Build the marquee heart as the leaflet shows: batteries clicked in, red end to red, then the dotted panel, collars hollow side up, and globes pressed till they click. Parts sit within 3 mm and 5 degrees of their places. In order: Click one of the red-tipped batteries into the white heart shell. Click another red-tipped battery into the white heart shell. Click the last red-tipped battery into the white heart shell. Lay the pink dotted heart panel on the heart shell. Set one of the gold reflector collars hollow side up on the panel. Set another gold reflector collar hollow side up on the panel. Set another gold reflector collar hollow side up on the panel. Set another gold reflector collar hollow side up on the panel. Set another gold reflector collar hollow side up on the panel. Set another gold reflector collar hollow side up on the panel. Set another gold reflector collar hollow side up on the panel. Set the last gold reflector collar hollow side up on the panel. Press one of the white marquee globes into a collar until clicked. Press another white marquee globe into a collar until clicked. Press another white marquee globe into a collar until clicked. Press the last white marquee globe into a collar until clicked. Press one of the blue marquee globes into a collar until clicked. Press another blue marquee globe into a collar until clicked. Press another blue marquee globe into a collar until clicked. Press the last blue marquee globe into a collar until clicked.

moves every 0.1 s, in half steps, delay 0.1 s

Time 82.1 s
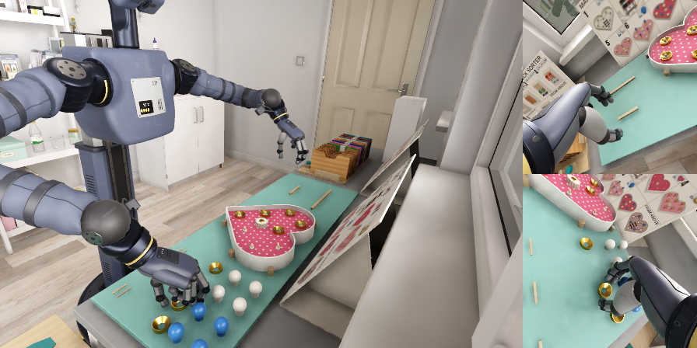C523 R465614359500600500598500522034t515521625i524570625m506571625r490540566l479539560e367540356 L528586500500600500416500554056t515489624i524418626m506418625r490460566l478461559e484548589

Rt500505500i500495500m500495500
Rt500505500i500495500m500495500
Rt500506500i500495500m500495500
Rt500501500i500499500m500495500
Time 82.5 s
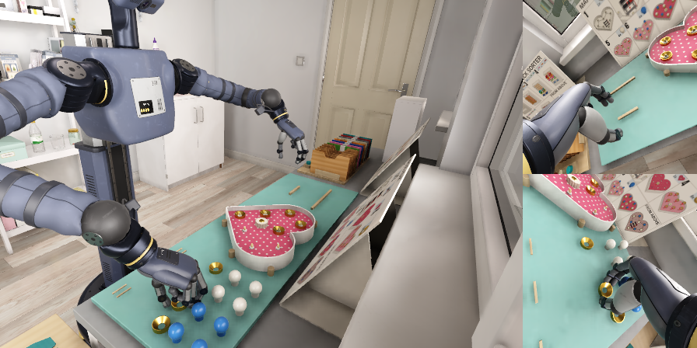C523 R465614359500600500598500522026t515523625i524565626m506564626r490540566l479539560e367540356 L528586500500600500416500554056t515489624i524418626m506418625r490460566l478461559e484548589

Rt500503499i500499499m500499499
R500500500t500508498i499497499m500498499l500500499
R498492500t500513497i499495499m500497498r500500497l500500498
R500480500t501514497i499494499m500495498l500500497
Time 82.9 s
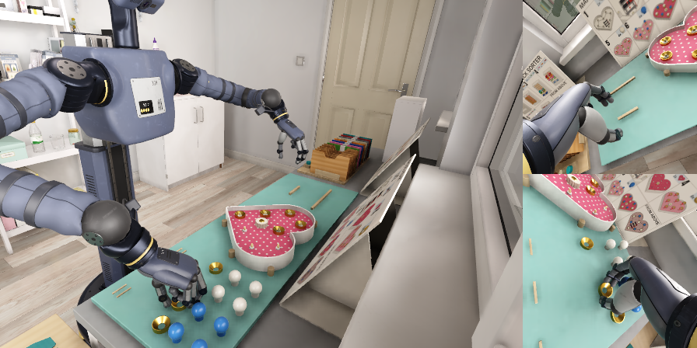C523 R464613359500600500598500522025t515525624i524565626m506564625r490540564l479539558e367540356 L528586499500600500416500554056t515489624i524418626m506418625r490460566l478461559e484548589

R502460502i499493498m500494498r500500497
R509448507r500500497l501501497
R532444526500492500500r500500497
R559450546502480500500r500500497l501501498
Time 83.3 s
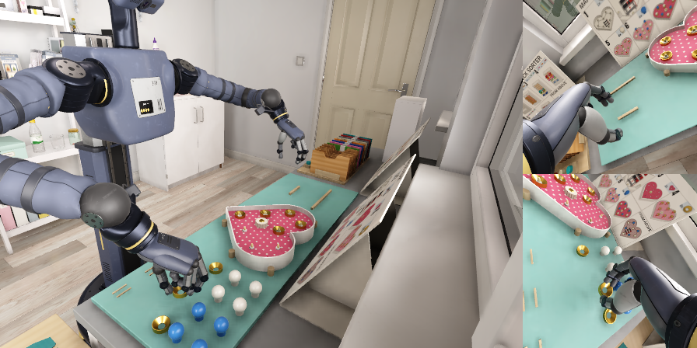C523 R469602363500600500597500526024t515525624i524565625m506564625r490540561l479540555e367539355 L528586500500600500416500554056t515489624i524418626m506418625r490460566l478461559e484548589

R578470561502474500500r500500497l500500498
R585492567500470500500
R587500568498468500500r500501498l500500498e603532511
R587498570500468500500e603524517
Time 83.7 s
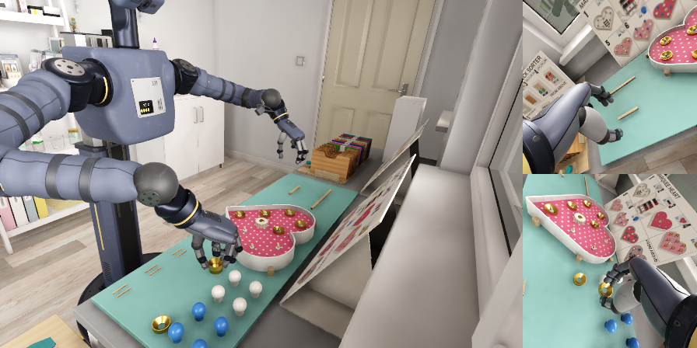C523 R488600377500600500588500548024t515525624i524565625m506564625r491540558l479540553e387546356 L528586499500600500416500554056t515489624i524418626m506418625r490460566l478461559e484548589

R587498570500468500500e606520525
R587500568500468500500r499501499l500501499
R585500567500468498500
R578502563500468498500
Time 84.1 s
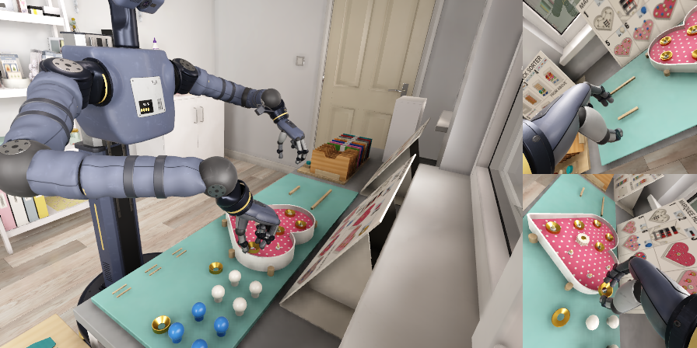C523 R504600391499600500576500565024t515525624i524565625m506564625r490541557l479541552e410550364 L528586500500600500416500554056t515489624i524418626m506418625r490460566l478461559e484548589

R561502548500470498500r500501499l500501499
R540504531500470500500
R523506519500472500500
R513508511500478498500
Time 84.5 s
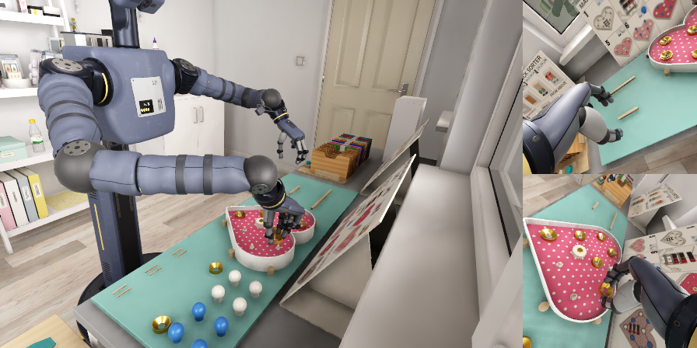C523 R514601399499600500559500581024t515525624i524565625m506564625r490542556l478542551e425551373 L528586500500600500416500554056t515489624i524418626m506418625r490460566l478461559e484548589

R504506506500488498500
hold
hold
hold
hold
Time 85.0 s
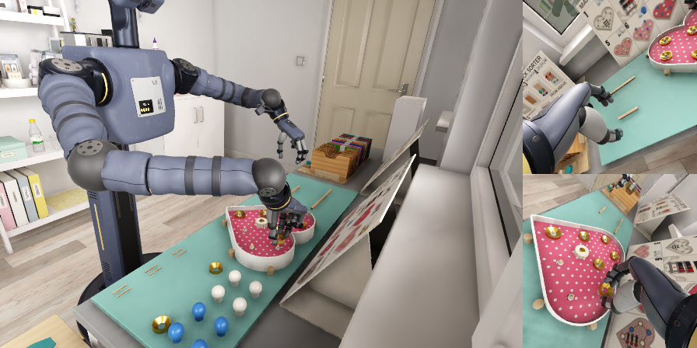C523 R515602400500600500554500584024t515525624i524565625m506564625r490542556l478542551e426551374 L528586500500600500416500554056t515489624i524418626m506418625r490460566l478461559e484548589

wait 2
R500514498
R502528498
R502528500
R500520500
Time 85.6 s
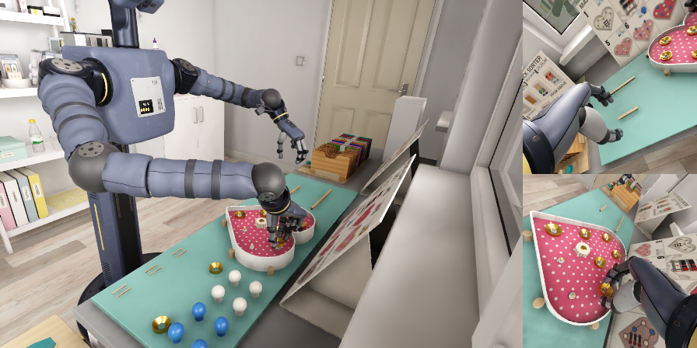C523 R515606399500600500554500584024t515525624i524565625m506564625r490542556l478542551e427553375 L528586500500600500416500554056t515489624i524418626m506418625r490460566l478461559e484548589

R500514500
R500510500
hold
hold
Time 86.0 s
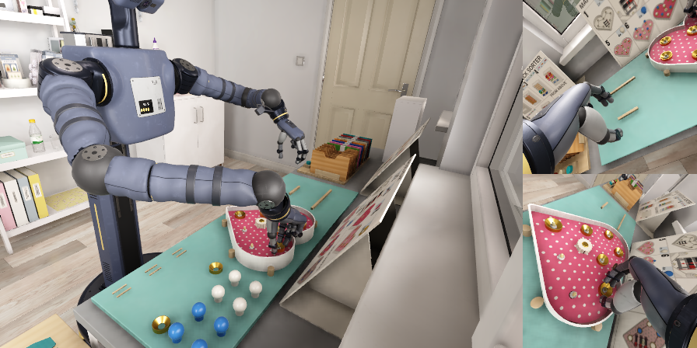C523 R515608399500600500554500584024t515525624i524565625m506564625r490542556l478542551e427554376 L528586500500600500416500554056t515489624i524418626m506418625r490460566l478461559e484548589

hold
R498502500t500506499i500497499m500497499
Rt499500500i500499500m500499500
R500500500t500498500i500501500m500502500
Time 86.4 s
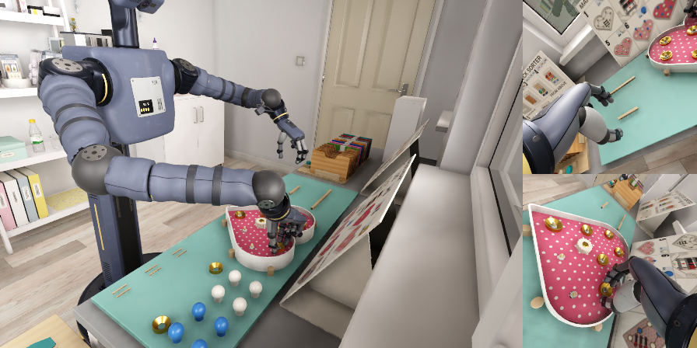C523 R515608400500600500554500584025t515525625i524565625m506564626r490542556l478542551e427554376 L528586500500600500416500554056t515489624i524418626m506418625r490460566l478461559e484548589

Rt500497500i500503500m500503500
Rt500496500i500504500m500504500
R500496500t500492500i500509500m500510500r500499502l500499501
R500488500t500485500i500514500m500514500l501497503
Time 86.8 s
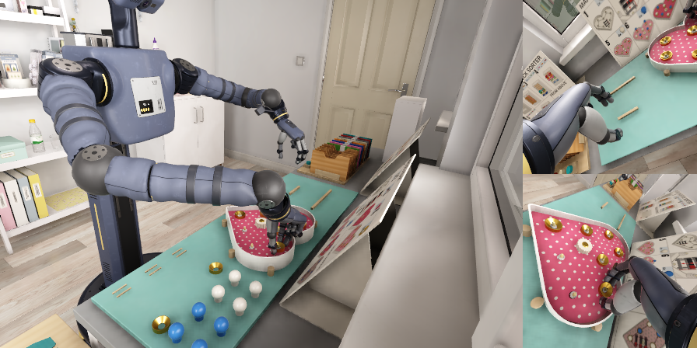C523 R515608400500600500554500584034t515520625i524570626m506569626r490542557l478542551e427554376 L528586500500600500416500554056t515489624i524418626m506418625r490460566l478461559e484548589

R498478498t500490500r500499506l500499504e497484490
R485468487t500496500r500499504l500499503
R470464472t500501500l500501504
R449476453500502500500r500500502l501499504
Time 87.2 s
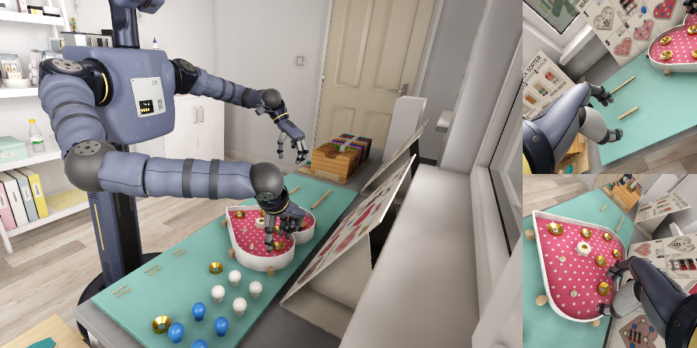C523 R511601395500600500554500584055t515511625i524581625m506581626r490540562l478540556e423551372 L529586500500600500416500554056t515489624i524418626m506418625r490460566l478461559e484548589

R432492436500504500500t500501500r500500502l501499504
R423500429500506502500r500500502
R423498429500506502500r500500502
R423500429500506500500r500500502e422484465
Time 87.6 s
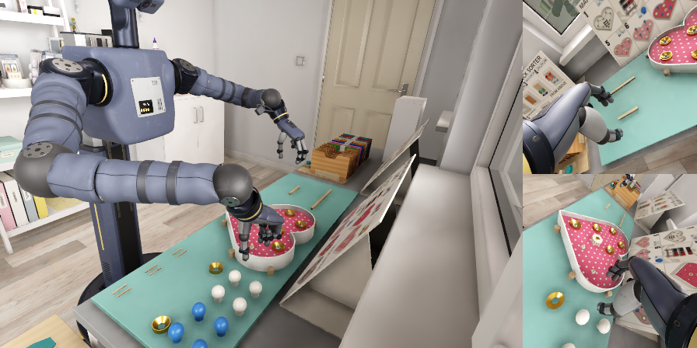C523 R496600382500600500558500582054t515512625i524581625m506581626r490540564l479539559e407550363 L528586499500600500416500554056t515489624i524418626m506418625r490460566l478461559e484548589

R423500429502506500500r500500502e424484471
R423500427502506500500
R423500429500508502500
R423500429500508502500
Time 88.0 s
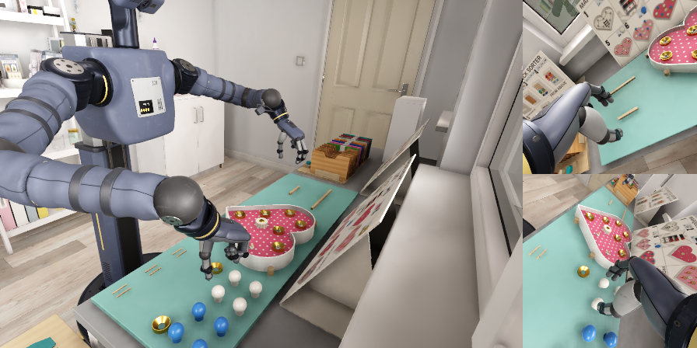C523 R480601365500600500562500578054t515512625i524581625m506581626r490540566l479539559e390547357 L528586499500600500416500554056t515489624i524418626m506418625r490460566l478461559e484548590

R425500429500506500500
R423504429500506500500
R427508433500508502500
R449518451500506502500
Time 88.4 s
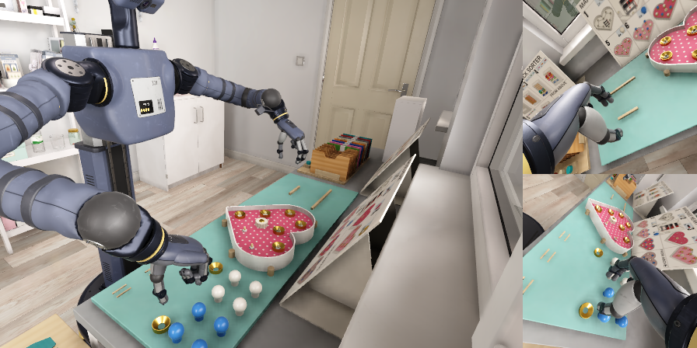C523 R463601350500600500566500575054t515512625i524581625m506581626r490540566l479539559e377544355 L528586500500600500416500554056t515489624i524418626m506418625r490460566l478461559e484548590

R472526474500504500500
R489520491
hold
R500500500
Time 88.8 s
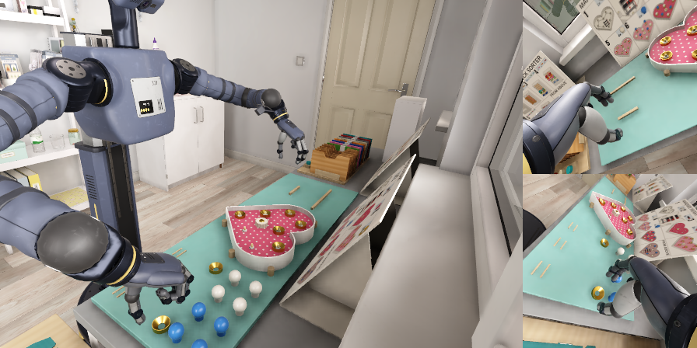C523 R459605346500600500568500574054t515512625i524581625m506581626r490540566l479539559e374544356 L528586500500600500416500554056t515489624i524418626m506418625r490460566l478461559e484548590

hold
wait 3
R500518500t500505500i500495500m500495500e504498500
R500536500500502500500
R502538500t500505500i500495500m500495500
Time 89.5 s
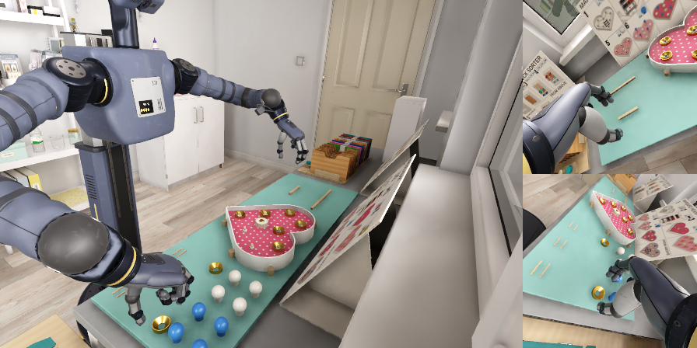C523 R459609346500600500568500573047t515515625i524578625m506577626r490540566l479539559e375544356 L528586500500600500416500554056t515489624i524418626m506418625r490460566l478461559e484548589

R502534500t500504500i500495500m500495500
R500524500t500504500i500495500m500494500
R500514500t500504500i500495500m500494500
Rt500505500i500495500m500494500
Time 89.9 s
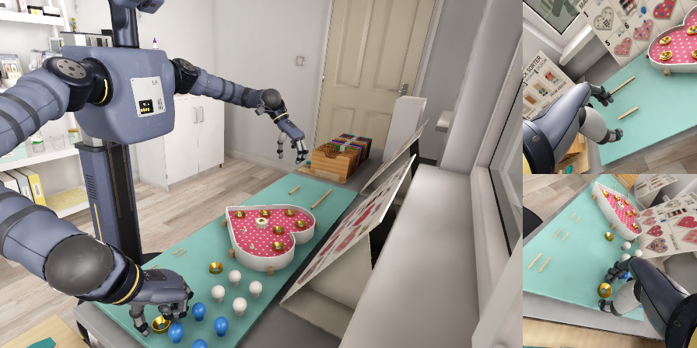C523 R460614346500600500568500573038t515519625i524573625m506572626r490540566l479539559e376547356 L528586499500600500416500554056t515489624i524418626m506418625r490460566l478461559e484548589

Rt500505500i500495500m500494500
Rt500505500i500495500m500494500
R500502500t500506500i500495500m500494500
Rt500507500i500495500m500494500
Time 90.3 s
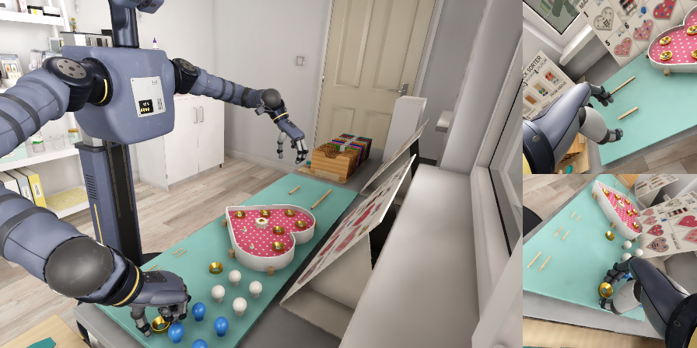C523 R460614346500600500568500573028t515522625i524567625m506565626r490540566l479539559e376547356 L528586500500600500416500554056t515489624i524418626m506418625r490460566l478461559e484548589

Rt500502499i500495500m500499499
Rt500505499i500499500m500498499
R500502500t500509498i499498499m500496498r500500499
R500496500t501514497i499496498m500494498r500500497l500500498
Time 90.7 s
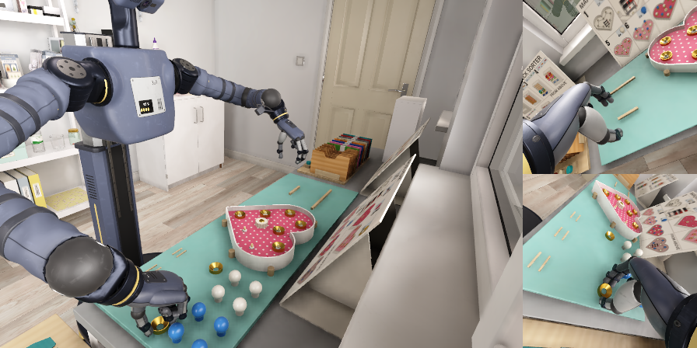C523 R460614346500600500568500573026t515522625i524564626m506563626r490540566l479539559e376547356 L528586500500600500416500554056t515489624i524418626m506418625r490460566l478461559e484548589

R500488500t501516496i499494498m500493497
R500476500t501515497r500500497l501500497
R500464502500502500500t501514497r500500497
R507452508500510500500r500500497l501501497
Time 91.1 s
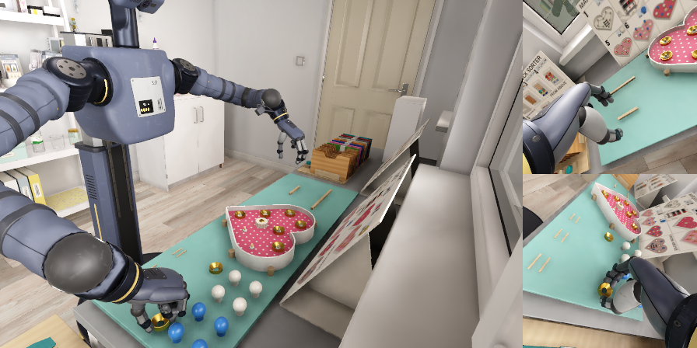C523 R460611346500600500568500573024t515525625i524564625m506563625r490540563l479539557e375545356 L528586500500600500416500554056t515489624i524418626m506418625r490460566l478461559e484548589

R513446517500520500500r500500497
R524456532500530500500
R533472546500534500500r500501497l500500498
R540486554500536500500
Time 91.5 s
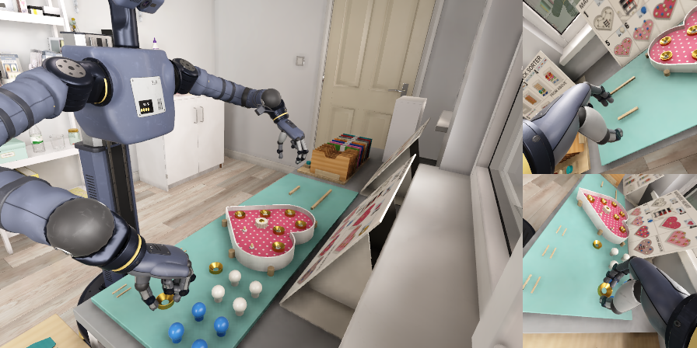C523 R465601353500600500582500558024t515525625i524564625m506563625r491540559l479540554e371541355 L528586500500600500416500554056t515489624i524418626m506418625r490460566l478461559e484548589

R542496553500538500500
R542500553500536500500r499501498l500501498
R540500556500536500500
R540500556502538500500
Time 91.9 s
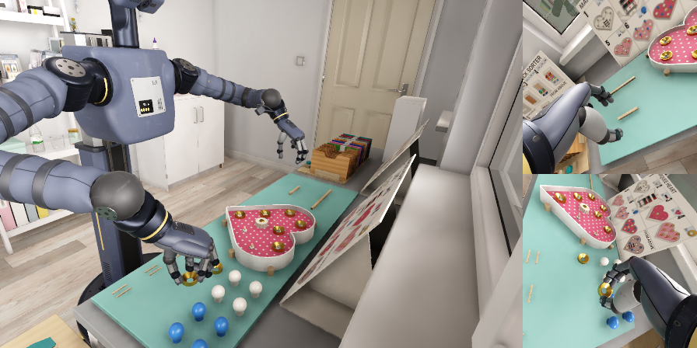C523 R473600363499600500593501536024t515525625i524564625m506563625r490541557l479540552e373542355 L528586500500600500416500554056t515489624i524418626m506418625r490460566l478461559e484548589

R542500555502538500500i499493498r500502499l500501499e530508500
R542500555500536500500e538512501
R542500555500536500500e542516503
R540500554500538500500e547522507
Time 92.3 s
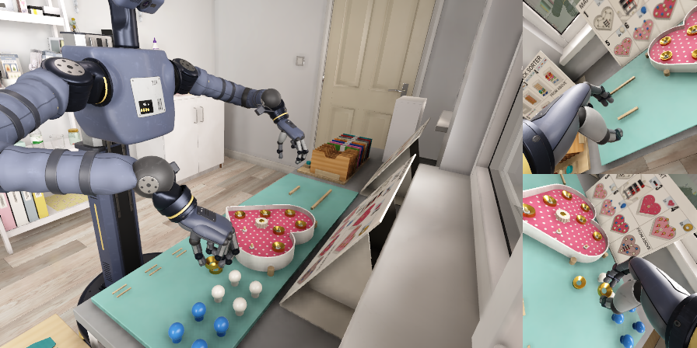C523 R483600377499600501600501506024t515525625i524564625m506563625r490543556l478542551e381544356 L528586500500600500416500554056t515489624i524418626m506418625r490460566l478461559e484548589

R540498554500538500500
R542500555500536498500
R542500553500536498500
R539500552500538500500
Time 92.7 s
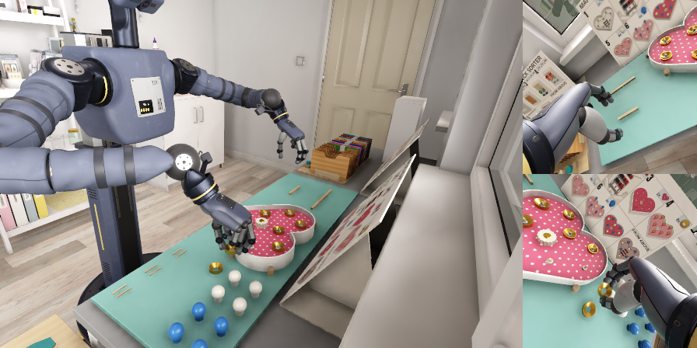C523 R492600389500600501598500478024t515525625i524564625m506563625r490543556l478542551e394551359 L528586500500600500416500554056t515489624i524418626m506418625r490460566l478461559e484548589

R537502550498538500500
R529504538498536500500
R520506525500536500500
R511508513500532500500
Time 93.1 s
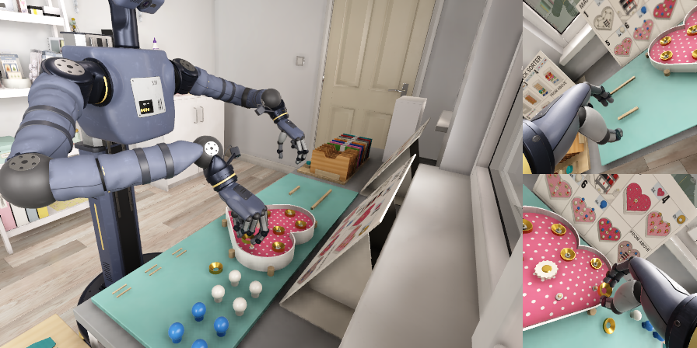C523 R498601398500600501587500452024t515525625i524564625m506563625r490543556l478542551e407557366 L529586500500600500416500554056t515489624i524418626m506418625r490460566l478461559e484548589

R505508508500526500500
R500506504500514500500
hold
hold
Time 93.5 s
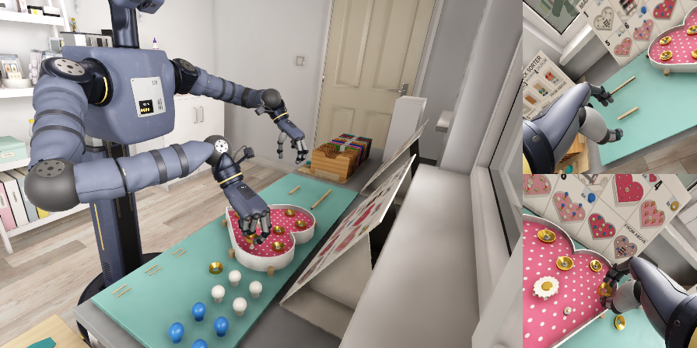C523 R499602399500600501581500441024t515525625i524564625m506563625r490543556l478542551e410559368 L528586500500600500416500554056t515489624i524418626m506418625r490460566l478461559e484548589

hold
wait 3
R502512498
R502524496
R500526496
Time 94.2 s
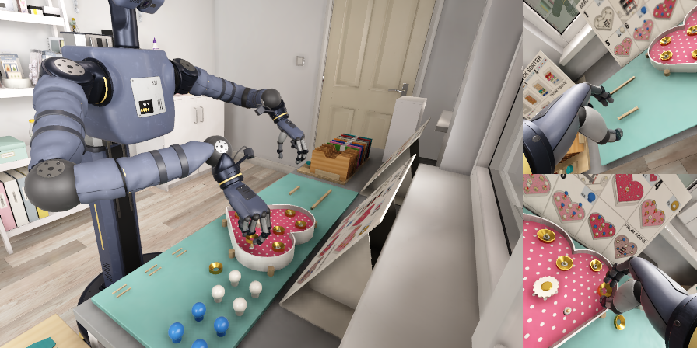C523 R499604399500600501581500442024t515525625i524564625m506563625r490543556l478542551e410560368 L528586500500600500416500554056t515489624i524418626m506418625r490460566l478461559e484548589

R500518498e500500500
R500512500t502514497i498493498m500494498
R500510500
hold
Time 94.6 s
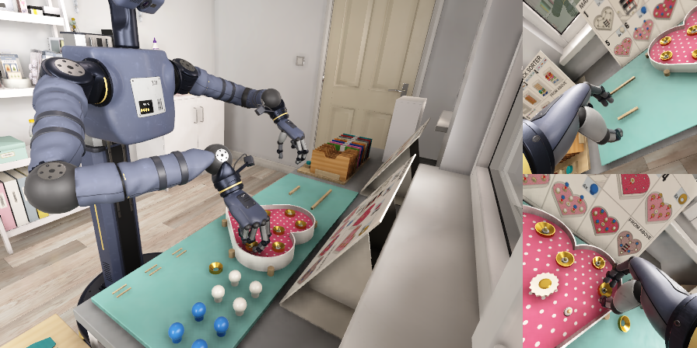C523 R499608398500600500581500442024t515525625i524564625m507563625r490543556l478542551e410561368 L528586500500600500416500554056t515489624i524418626m506418625r490460566l478461559e484548589

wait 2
R500502500t501507499i499496499m500497499
R500500500t500501500i501500500m500500501
R500498500t500498500i500502500m500502500
Rt500497500i500503500m500503500
